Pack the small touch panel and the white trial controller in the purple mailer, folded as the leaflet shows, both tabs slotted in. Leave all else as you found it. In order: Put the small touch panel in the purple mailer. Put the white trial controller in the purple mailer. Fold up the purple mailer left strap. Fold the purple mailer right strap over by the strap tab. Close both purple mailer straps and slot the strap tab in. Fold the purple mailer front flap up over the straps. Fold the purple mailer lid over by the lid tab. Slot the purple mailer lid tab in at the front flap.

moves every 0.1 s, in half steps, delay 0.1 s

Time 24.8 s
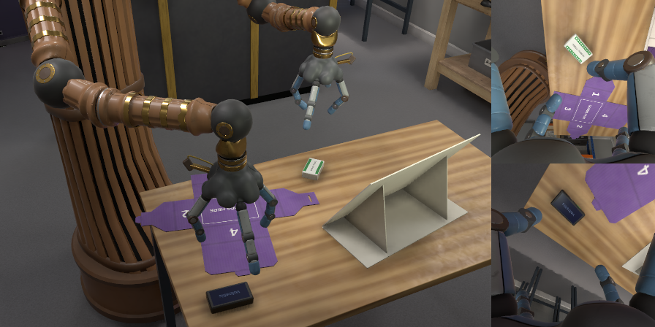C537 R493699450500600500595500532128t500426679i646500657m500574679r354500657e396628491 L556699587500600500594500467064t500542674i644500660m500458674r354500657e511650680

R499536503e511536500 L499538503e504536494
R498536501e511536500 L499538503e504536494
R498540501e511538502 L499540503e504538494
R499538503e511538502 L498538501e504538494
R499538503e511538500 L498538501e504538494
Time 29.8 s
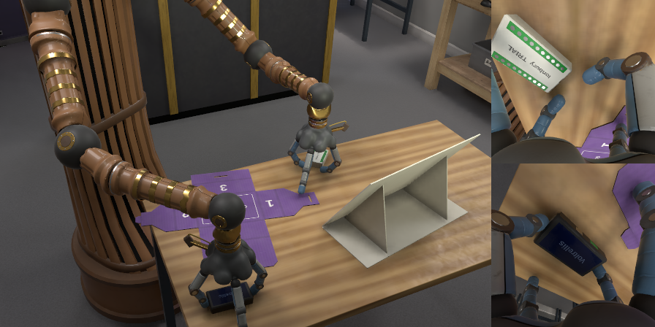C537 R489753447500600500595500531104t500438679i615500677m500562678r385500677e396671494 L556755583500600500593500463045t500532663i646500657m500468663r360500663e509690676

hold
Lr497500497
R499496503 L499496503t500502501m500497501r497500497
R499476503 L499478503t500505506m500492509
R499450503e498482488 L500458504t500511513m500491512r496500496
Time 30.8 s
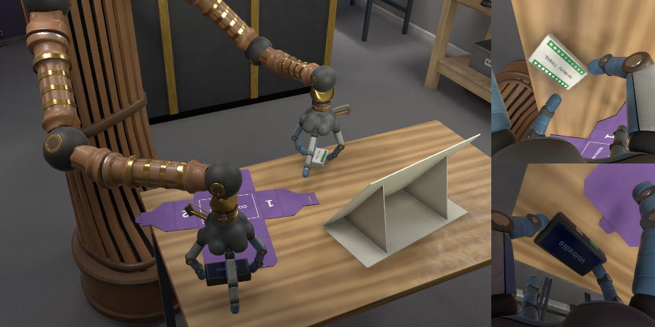C537 R488736456501600499599499513104t500438679i615500677m500562678r385500677e390671492 L560745594501600500593499464068t500544676i646500657m500457675r357500660e509690683

R481500601503558501500 L509532529t500497497m500499500r497500497
R481502601503556501500 L502540512t500502501m500496504
R479502602503556501500e491554548 L501536504t500501500m500501497
R479500604501558502500 L498524501t500497497m500504498r501500501
R479500604501558502500 L498512501t500490493i495500504m500512494r505500504
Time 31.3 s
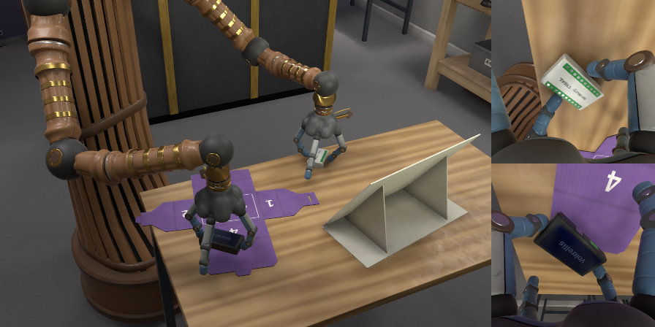C537 R483736483501600499592499460104t500438679i615500677m500562678r385500677e383688505 L562753599500600501594501465061t500541673i646500657m500460671r354500657e507692687

R481500603503558501500e494536545 L499504503t500497496i499500500m500503496r500500501
R481500603503558501500e486518520 Lt500497494i501500499m500503494
R479500602501556502500e485508506 Lt500495497i501500499m500505498r499500500
R479502602503556501500e485504501 Lt500488496i497500503m500517494r506500505
R479500602503558501500e489500500 Lt500482493i492500506m500527487r508500506
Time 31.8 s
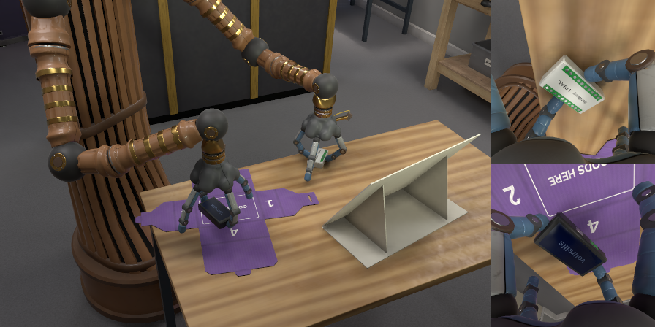C537 R478736511501600499558498418104t500438679i615500677m500562678r385500677e379698515 L562755600500600501594501465050t500535666i645500658m500465667r355500658e506693687

R480500600503556501500e495500498 Lt500482491i492500506m500528484r508500506
R484504581503546501500e499498496 Lt500481487i492500506m500527481r508500506
R488510558503532501500e499498496 Lt500481486i492500506r508500505
R491510533503518501500e500498496 Li492500505r508500505
Li492500505m500526483r508500505
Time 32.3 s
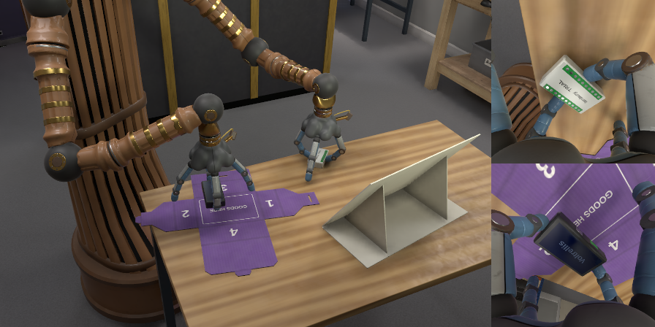C537 R475738532500600499519499402104t500438679i615500677m500562678r385500677e376698516 L562755600500600501594500465047t500534668i633500667m500467666r368500668e506692687

Li492500505r508500505
R498498501 Li492500504r508500505
Li492500504r509500504
Li492500504r508500504
hold
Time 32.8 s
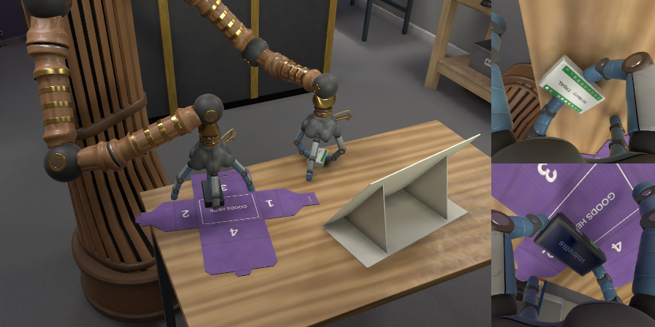C537 R474738532500600500518500402104t500438679i615500677m500562678r385500677e376699515 L562755599500600501594500465047t500534666i621500674m500467666r379500674e506693687

R497500499 L497498499
Li497500502r504500502
hold
hold
R498520501e495490487 L496470501
R497544499500498500500e489482476 L496440500500498500500
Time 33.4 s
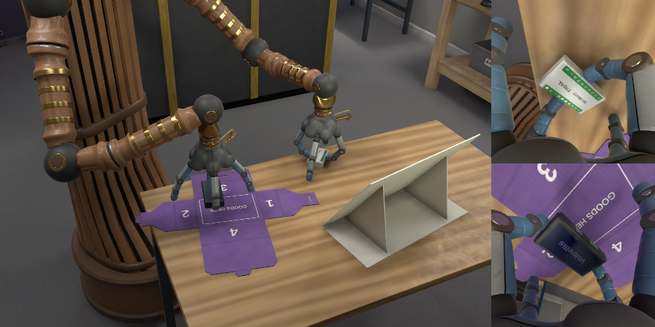C537 R474739532500600500518500402104t500438679i615500677m500562678r385500677e376699515 L562754599500600500594500465047t500534666i616500677m500467666r382500676e506693687

R495550498e489478472 L494418485499494498500
R496544500e494480472 L490416467502490499500
R498534501e496488484 L480442437502482499500
R497524499t500511498m500483497e497498497 L472476410500474500500
R497512499t500504499m500494499 L469494396500472500500
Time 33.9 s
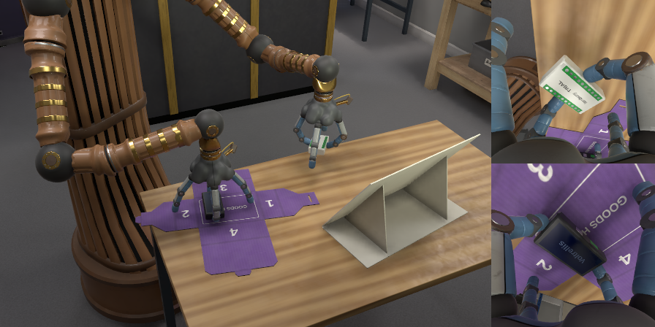C537 R474751532500600500519500402104t500438679i615500677m500562678r385500677e373694510 L560737592501600500596500474047t500534666i616500677m500467666r384500677e511688682

Rt500499500m500501500 L469496396500472500500
Rt500499500 L469496396500470500500
Rt500499500m500502500 L470498398497470499500
Rt500498500m500502500 L470498398497470499500
Rt500495500i506500497m500506500r494500497 L470500404497472499500
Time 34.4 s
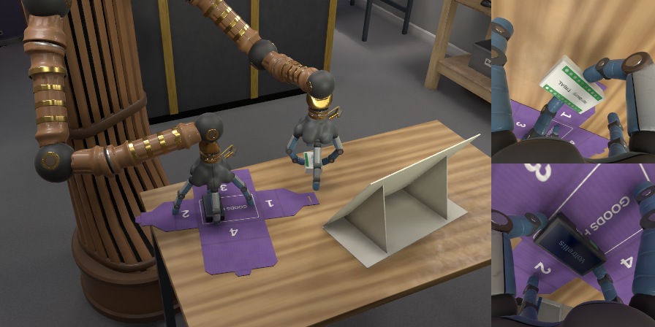C537 R474752532500600500519500402108t500436679i615500677m500563678r385500677e373694510 L552736563500600501600500501047t500534666i616500677m500467666r384500677e512684658

Rt500494500i516500491m500508500r482500491 L476508426499478496500
R499498503t500496500i517500491m500508500r480500489 L486518452499486496500
Ri517500490m500507500r484500490 L494514479497494499500
Rt500496500i516500489m500487499r486500490
Rt500513498i506500496m500468494r496500497
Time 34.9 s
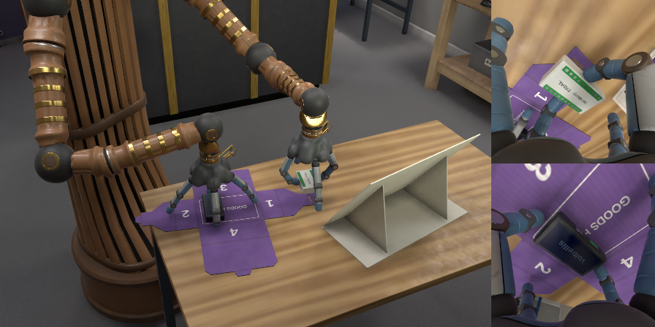C537 R474752532500600500519500402121t500430679i632500668m500571678r366500667e373695510 L547740546500600501598500519047t500534666i616500677m500467666r384500677e510680643

Rt500521497i494500504m500460491r506500504
Rt500500501i506500495m500510501r496500496
Rm500517502r493500495
Rm500519502r488500491
Rm500510501r494500495 L500500504
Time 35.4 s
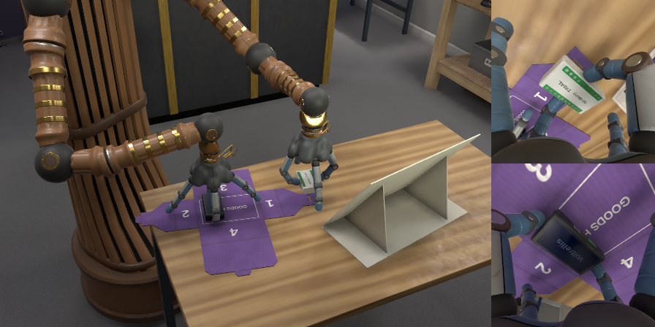C537 R474752532500600500519500402112t500431679i642500661m500563678r363500665e373695510 L547739546500600500598500519047t500534666i616500677m500467666r384500677e510680643

Rm500501500r495500495
hold
Rt500500499
Rm500499500
R499486503
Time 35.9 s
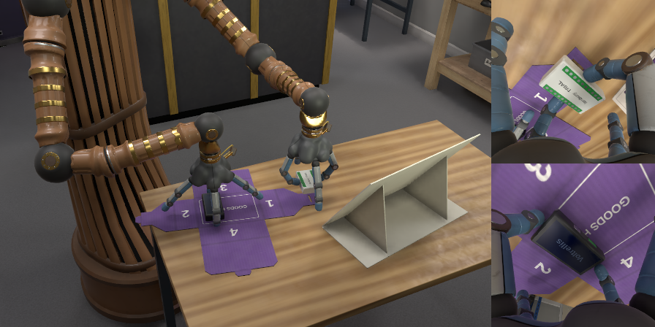C537 R474752532500600500519500402121t500430679i646500658m500571679r355500658e373695510 L547740546500600500598500519047t500534666i616500677m500467666r384500677e510680644

R499464503m500499500
R494440496t500506500m500495500e510468464 L492488501
R484424487500496500500t500511500m500489500e506430425 L478476498
R466434472500488500500t500512500m500488500e487402402 L452474492
R444464453500482500500t500512500m500488500e455408414 L422486485
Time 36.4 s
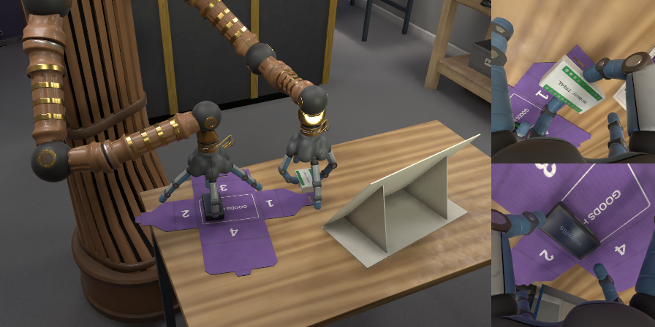C537 R473741531500600499520499402112t500435679i646500658m500567679r354500657e373687502 L545738546500600500598500519047t500534666i616500677m500467666r384500677e510681644

R428488440503478501500t500511500m500488500e426438447 L400496480
R424496435503476501500t500511500m500488500e417460472 L396496479
R424498435503476501500t500511496m500488497e416464481 L397498481
R427498438501478502500t500511491m500488491e419464484 L399498482
R430500439501478502500t500511489m500489489e425466488 L399500482
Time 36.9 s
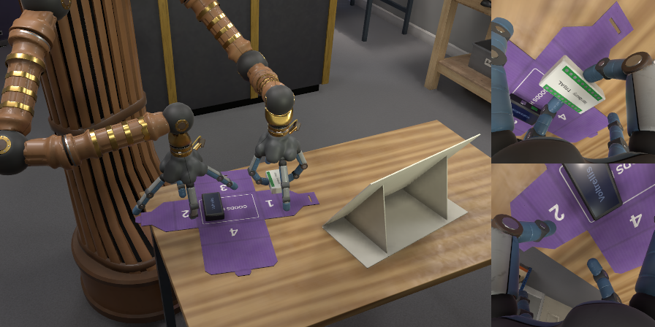C537 R455736515501600500540500408076t500453678i646500658m500548679r354500657e353671488 L520736541501600500598499519047t500534666i616500677m500467666r384500677e502687642

R433504442501478502500t500505494m500494493e429466493 L402500484499500503500e475512479
R447518456501484502500t500505494m500495494 L422514487
R473534478498492501500t500503499i499500501m500496499r501500501 L459532494
R492536497t500508497i495500504m500487495r504500503 L485546499
Rt500499500i500500499m500499497r499500500 L499546503
